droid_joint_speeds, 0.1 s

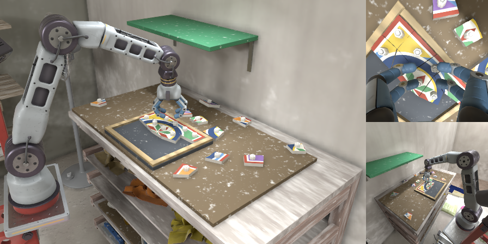R joints 0 18 96 7 61 25, 868 27 85, 8 11 -99, 88 -48 1, 36, tips 18 -26 131, 18 26 131, -18 24 131, -18 -25 131. Torso joints 255. Base. Camera 396 -1129 712, 37 80 -47, 91 -42 0

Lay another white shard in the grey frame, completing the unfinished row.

[-0.34, 0.09, -0.07, 0.26, -0.28, 0.22, 0.73, 0.000, 0.000, 0.000, 0.000, 0.000, 0.000, 0.000, 0.000, 0.000, 0.000, 0.000, 0.000, 0.000, 0.000, 0.000, 0.00]
